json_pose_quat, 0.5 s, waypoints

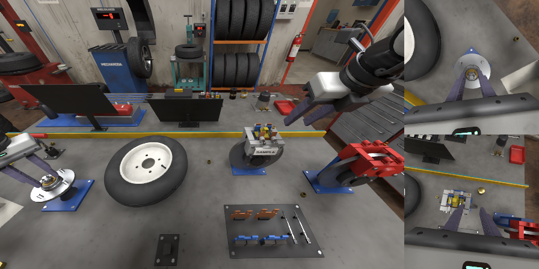R 479 -291 1129, 43 0 -91, 1 -100 0, 50. L 396 554 937, 0 -2 -100, -78 62 -2, 38. Base. Head 0 43. Camera 153 0 1376, 73 0 -68, 0 -100 0
{"right": {"position": [0.479, -0.291, 1.129], "rotation": [0.001, 0.976, 0.004, 0.218], "gripper": 0.050}, "left": {"position": [0.396, 0.554, 0.937], "rotation": [0.005, 0.433, -0.901, 0.011], "gripper": 0.038}, "base": [0.000, 0.000, 0.000], "head": [-0.001, 0.749]}

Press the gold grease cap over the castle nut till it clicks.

{"left": {"position": [0.396, 0.554, 0.967], "rotation": [0.007, 0.476, -0.879, 0.010]}}
